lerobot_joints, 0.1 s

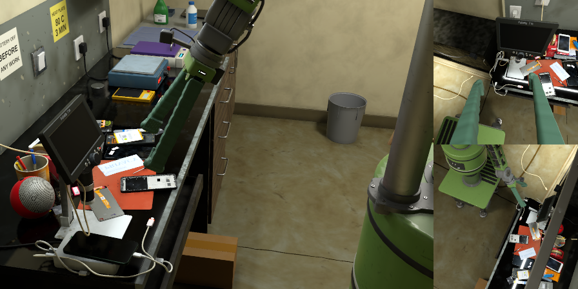R joints -63 34 116 70 21 70, 249 591 278, -14 47 -87, 95 31 2, 140. Torso joints 114. Camera -645 333 806, 86 11 -49, 15 -99 3
{"j1.pos": -63.1, "j2.pos": 34.4, "j3.pos": 115.9, "j4.pos": 70.3, "j5.pos": 21.0, "j6.pos": 69.6, "grip.pos": 100, "t1.pos": 113.7}

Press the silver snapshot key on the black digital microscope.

{"done": true}
